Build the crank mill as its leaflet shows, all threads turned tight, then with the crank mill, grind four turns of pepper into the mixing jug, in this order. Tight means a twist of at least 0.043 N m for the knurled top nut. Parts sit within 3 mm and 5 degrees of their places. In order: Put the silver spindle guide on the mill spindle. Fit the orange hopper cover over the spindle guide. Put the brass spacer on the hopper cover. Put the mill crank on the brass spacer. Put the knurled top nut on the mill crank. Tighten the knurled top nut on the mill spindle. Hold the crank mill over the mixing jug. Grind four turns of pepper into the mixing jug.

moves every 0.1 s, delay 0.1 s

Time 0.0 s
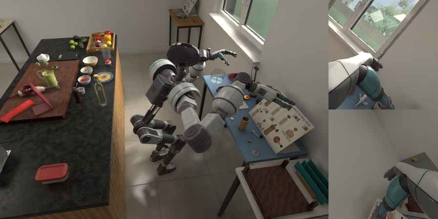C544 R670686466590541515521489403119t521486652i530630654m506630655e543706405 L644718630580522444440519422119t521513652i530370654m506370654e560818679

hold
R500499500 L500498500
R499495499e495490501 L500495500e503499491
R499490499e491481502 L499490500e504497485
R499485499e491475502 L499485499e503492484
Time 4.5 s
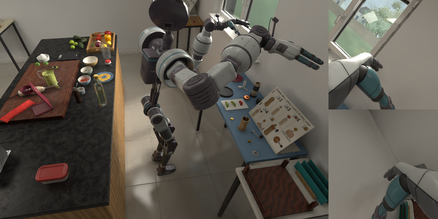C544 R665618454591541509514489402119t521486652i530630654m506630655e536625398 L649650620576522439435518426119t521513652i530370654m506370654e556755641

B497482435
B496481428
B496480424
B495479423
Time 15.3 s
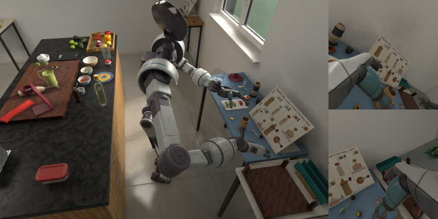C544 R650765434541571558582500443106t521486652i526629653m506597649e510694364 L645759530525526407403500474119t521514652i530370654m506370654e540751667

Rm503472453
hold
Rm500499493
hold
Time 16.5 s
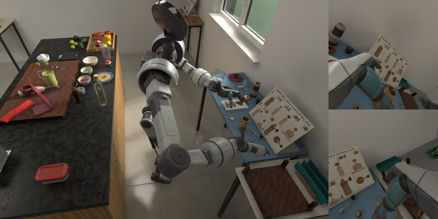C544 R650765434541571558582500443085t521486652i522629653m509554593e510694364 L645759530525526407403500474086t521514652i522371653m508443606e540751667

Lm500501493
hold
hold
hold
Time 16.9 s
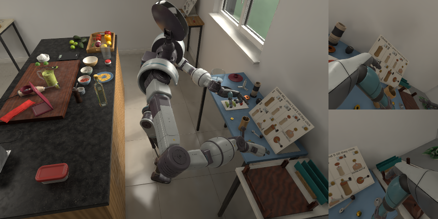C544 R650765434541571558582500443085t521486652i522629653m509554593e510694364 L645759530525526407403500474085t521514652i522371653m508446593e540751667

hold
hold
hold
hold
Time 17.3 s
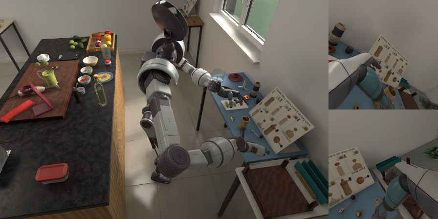C544 R650765434541571558582500443085t521486652i522629653m509554593e510694364 L645759530525526407403500474085t521514652i522371653m508446593e540751667

hold
hold
hold
hold
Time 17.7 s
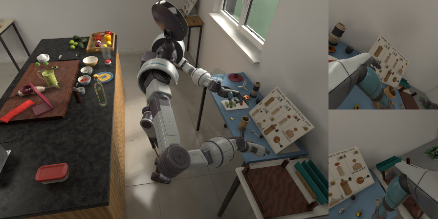C544 R650765434541571558582500443085t521486652i522629653m509554593e510694364 L645759530525526407403500474085t521514652i522371653m508446593e540751667

R500505502500501500500t500501500i500493502 L499506498500498500500t500499500i499507502
R500511504500503500500t500504501i500488502 L498513496500497500500t500496501i499512502
R500521507500506500500t500507501i500486501 L497524493500495500500t500493501i500514501
R501526508499508500500t500510501i500488500 L497530491500492499500t500490501i500512500e473534471
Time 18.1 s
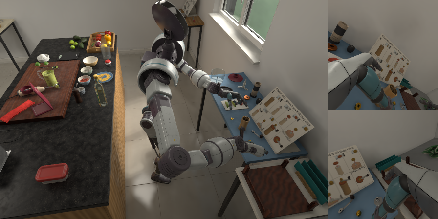C544 R650768435542571557580500440078t522489652i522620655m509554593e511696364 L645763530528526407404500471078t522511652i521380655m508446593e538754665

R502530510499508500500t500511500i500490500 L495536489500491499500t500489500i500510500e467538464
R502528510500508500500t499511500i499490500 L495534489500491500500t500489500i500506500
R501523508500507500500t500510500i500489500 L496527492500493500500t500490500i500505500
R500515505500505500500t500510500i500489500 L497518495500495500500
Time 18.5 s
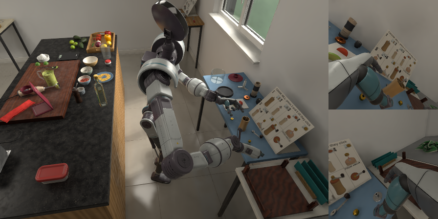C544 R651780439548571552573500432057t521502653i521606654m509554593e515705367 L643777526538526411408500460058t522498653i522392654m508446593e526768651

R500507502t500511500i500489500 L499509497t500494500
R500503501t500512500i500489500 Lt500498500i500503500
Rt500511500i500496500 Lt500494500i500506500m500500498
Rt500511500i500496500 Lt500499500i500499500m500500501
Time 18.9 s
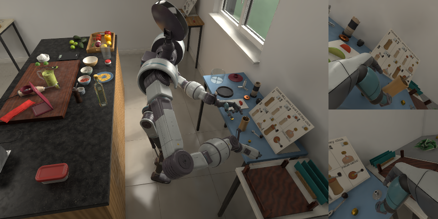C544 R651783440550571550571500429037t521516653i522592654m509554593e516709369 L643781525541526413410500457051t522492653i522395654m508446593e521773645

Rt500510500i500496500 Lm500500501
Rt500501500m500500499 Lm500500501
Rt501508499i502487498m500500497 Li500499500
Rt501518496i503478495m500499496
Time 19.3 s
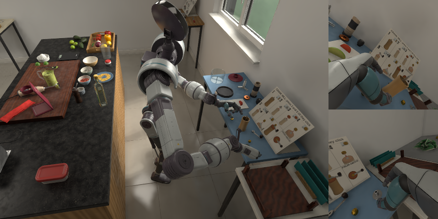C544 R651783440550571550571500429027t521524653i522589654m509554592e516709369 L643781525541526413410500457050t522490653i521394654m508446593e521773645

Rt500501500i500502500m500500501
R504503501t499497501 L502500497
R508507502i498514503 L504500493
R514513504e515509507 L508502486
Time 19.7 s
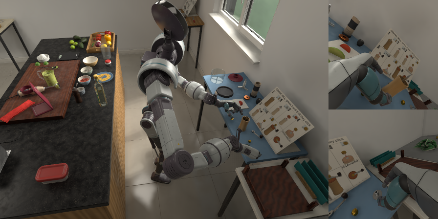C544 R652784440550571550571500430021t521529653i523586654m509554592e517709369 L644781524541526413410500457050t522490653i521394654m508446593e521773645

R519517505e519512509 L512503481
R520519507e519514511 L514505476
R516518508 L513507473
R511513508 L512506474e514509475
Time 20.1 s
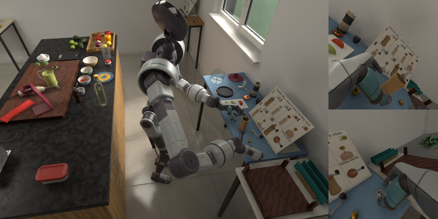C544 R659791443549571550571501430023t521528653i522589655m509554593e523714373 L649782515541526413410500457050t522490653i521394654m508446593e526777638

R506511506 L510507477e513508478
R503506504 L508505482e509506483
R502504502 L506503488e506504488
L503502494e503501495
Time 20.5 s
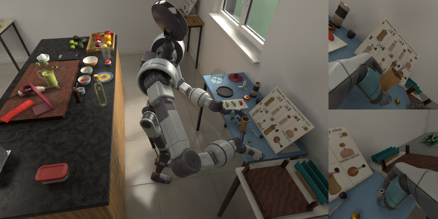C544 R662794445550571550571500429023t522528653i522588655m509554593e527718375 L653785506541526413409500457050t522490653i521394654m508446593e531780628

hold
Ri499500500
Rt498499500
Rt498501500i499499500 Lt500498500i500503500
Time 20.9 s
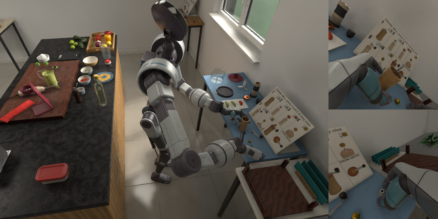C544 R662794445550571550571500429023t523528653i523588655m509554593e527718376 L653785505541526413410500457050t522490653i521394654m508446593e531781627

Rt499505500i500496500 Lt500494500i500506500
Li500506500
Ri501495500 Lt500495500i500506500
Rt498504500i500495500 Lt500496500i500505500
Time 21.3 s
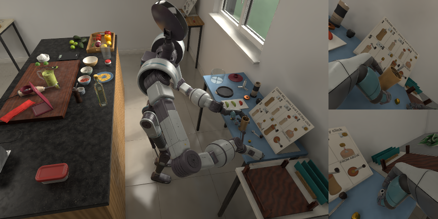C544 R662794445550571550571500429019t523531653i523586655m509554593e527718376 L653785505541526413410500457042t522485653i521399654m508446593e531781627

Rt498504500i500495500 Lt500496500i500505500
Rt498504500i500495500 Lt500496500i500505500
Rt498505500i500494500 Lt499496500i500504500
Rt498505500i500494500 Lt499496500i500504500
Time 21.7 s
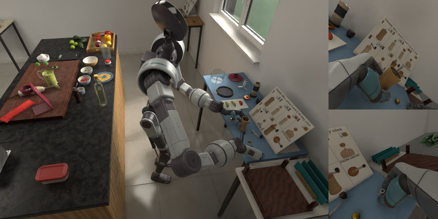C544 R662794445550571550571500429013t524534654i523581655m509554593e527718376 L653785505541526413410500457035t522481653i522405654m508446593e531781627

Rt498505500i501494500 Lt500496500i501504500
Rt498506500i501494500 Lt500496500i500504500
Rt498506500i501494500 Lt500501500i500504500
Rt497504499i500496499 Lt500497500i500503500m500500499
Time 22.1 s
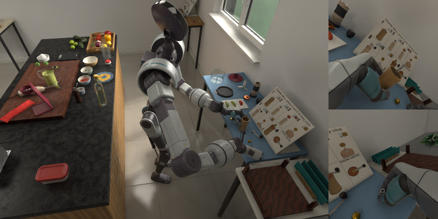C544 R662794445550571550571500430007t524538654i524576656m509554593e527718376 L653785505541526413410500457030t521478653i522409654m508446593e531781627

Rt498509497i501492497m500500498 L501500500t501491499i501508499m500500496
Rt498514495i501488495m500499496 Lt502485498i502512498
Rt499515495i502486495 Lt501486498m500500496
Rm500500496 Lt501485497i502514497m500500496
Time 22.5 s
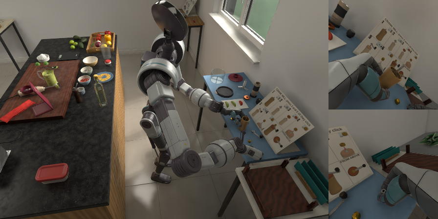C544 R662794445549571551571501430002t524541653i524572654m509554590e527718376 L653785506541526413410500457028t521476653i522410655m509446589e532781627

R501501500t498508497m500500496 Lm500500496
R500498500t498506498m500500496 Lt501485498m500500496
R500494500499500500500m500500496 Lm500500496
R500489501t498494502i499507503m500501507
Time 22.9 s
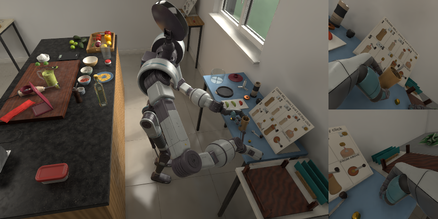C544 R662794445549571550571500429000t523549651i525565652m509554585e527718376 L653785505541526413410500457028t521476653i522410654m509446584e532781627

R499482505500499500500t498498502i499505503 Lm500500496
R496477512500498500500i499503502
R494473520500497500500t499502501i500498501e503488496
R492471528500495500500t500504500i501496500e505487497 Lm500499498
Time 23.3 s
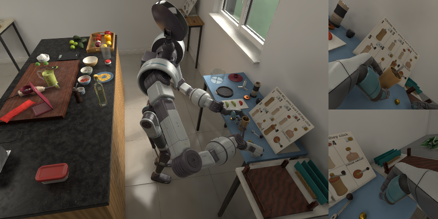C544 R661786449549571551572500431000t521546653i524570655m509555592e527715374 L653785505541526413410500457028t521476653i522410654m509446580e532780627

R494480522500496500500t500504500i501495500
R498492510t500504500
Rt500503499i500495498
Rt501509497i501489496m500500497
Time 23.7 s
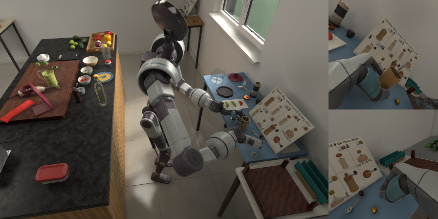C544 R659779456547571552575500434000t521549653i525566655m509555593e528712374 L653785506541526413410500457028t521476653i522410654m509445578e532780627

R500500500t500504499i500496499m500499496
R499500499t500501500i500499500
R499501497t500491501i499510501m500500501
R498502494500501500500t500481500i498518501m500500503
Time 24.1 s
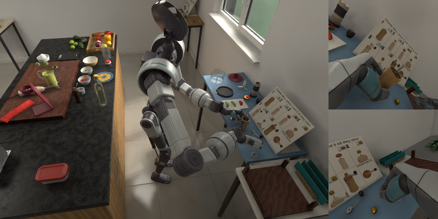C544 R659779456547571553575500434000t521548653i525566655m509554589e528712374 L653785505541526413410500457028t521476653i522410654m509445578e532780627

R497503491t500480500i497521500m500500504
R495504487500501500500i498515499m500500502
R494505484500501500500
R494505483500502500500
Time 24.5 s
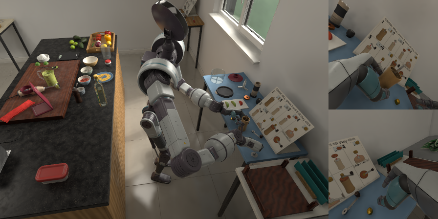C544 R657780451547571552574500433021t521529654i522586655m509554593e526712373 L653785505541526413410500457028t521476653i522410654m509445578e532780627

R494506482
R494506482500502500500
R494505482e491494495
R494505483500502500500
